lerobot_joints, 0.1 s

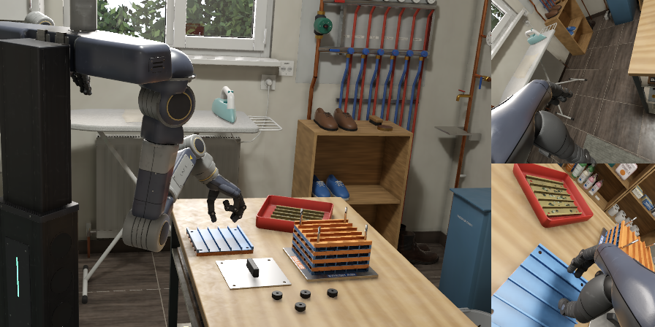R joints 20 -7 -39 117 -34 -88 49, 385 -181 84, 0 0 -100, 79 -61 0, 42, tips 15 18 124, 23 76 125, 6 76 125, -10 40 66, -21 40 59. L joints -95 -66 144 125 79 -113 18, 335 359 363, 0 0 -100, -100 0 0, 96, tips 15 12 123, 21 -106 124, 4 -106 125, -13 -107 122, -28 -104 102. Torso joints 658. Base. Camera -1060 -1127 746, 82 50 -28, 54 -84 6
{"right_j1.pos": 19.5, "right_j2.pos": -7.2, "right_j3.pos": -38.8, "right_j4.pos": 117.2, "right_j5.pos": -34.4, "right_j6.pos": -88.4, "right_j7.pos": 49.4, "right_grip.pos": 44, "right_thumb_x.pos": 15.3, "right_thumb_y.pos": 18.3, "right_thumb_z.pos": 124.1, "right_index_x.pos": 23.4, "right_index_y.pos": 75.7, "right_index_z.pos": 125.1, "right_middle_x.pos": 6.2, "right_middle_y.pos": 75.7, "right_middle_z.pos": 125.2, "right_ring_x.pos": -9.7, "right_ring_y.pos": 40.3, "right_ring_z.pos": 66.2, "right_little_x.pos": -21.1, "right_little_y.pos": 39.5, "right_little_z.pos": 59.5, "left_j1.pos": -94.5, "left_j2.pos": -66.2, "left_j3.pos": 143.6, "left_j4.pos": 124.6, "left_j5.pos": 78.9, "left_j6.pos": -112.8, "left_j7.pos": 18.5, "left_grip.pos": 100, "left_thumb_x.pos": 15.0, "left_thumb_y.pos": 12.0, "left_thumb_z.pos": 123.1, "left_index_x.pos": 21.1, "left_index_y.pos": -105.7, "left_index_z.pos": 124.2, "left_middle_x.pos": 4.0, "left_middle_y.pos": -106.2, "left_middle_z.pos": 125.3, "left_ring_x.pos": -12.5, "left_ring_y.pos": -106.9, "left_ring_z.pos": 121.5, "left_little_x.pos": -28.1, "left_little_y.pos": -104.4, "left_little_z.pos": 102.2, "t1.pos": 657.6, "forward.pos": 0.0, "left.pos": 0.0, "turn_left.pos": 0.0}

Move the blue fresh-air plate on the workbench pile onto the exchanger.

{"right_j1.pos": 18.0, "right_j2.pos": -6.6, "right_j3.pos": -41.4, "right_j4.pos": 114.0, "right_j5.pos": -37.3, "right_j6.pos": -90.4, "right_j7.pos": 58.0, "right_grip.pos": 44, "right_thumb_x.pos": 15.2, "right_thumb_y.pos": 18.4, "right_thumb_z.pos": 124.1, "right_index_x.pos": 24.3, "right_index_y.pos": 76.5, "right_index_z.pos": 125.1, "right_middle_x.pos": 6.2, "right_middle_y.pos": 76.0, "right_middle_z.pos": 125.1, "right_ring_x.pos": -9.7, "right_ring_y.pos": 40.3, "right_ring_z.pos": 66.0, "right_little_x.pos": -20.8, "right_little_y.pos": 39.6, "right_little_z.pos": 59.5, "left_j1.pos": -94.5, "left_j2.pos": -66.2, "left_j3.pos": 143.6, "left_j4.pos": 124.7, "left_j5.pos": 79.0, "left_j6.pos": -112.8, "left_j7.pos": 18.5, "left_grip.pos": 100, "left_thumb_x.pos": 15.0, "left_thumb_y.pos": 12.0, "left_thumb_z.pos": 123.1, "left_index_x.pos": 21.1, "left_index_y.pos": -105.7, "left_index_z.pos": 124.2, "left_middle_x.pos": 4.0, "left_middle_y.pos": -106.2, "left_middle_z.pos": 125.3, "left_ring_x.pos": -12.5, "left_ring_y.pos": -106.9, "left_ring_z.pos": 121.5, "left_little_x.pos": -28.1, "left_little_y.pos": -104.4, "left_little_z.pos": 102.2, "t1.pos": 657.7, "forward.pos": -0.1, "left.pos": -0.2, "turn_left.pos": 0.0}
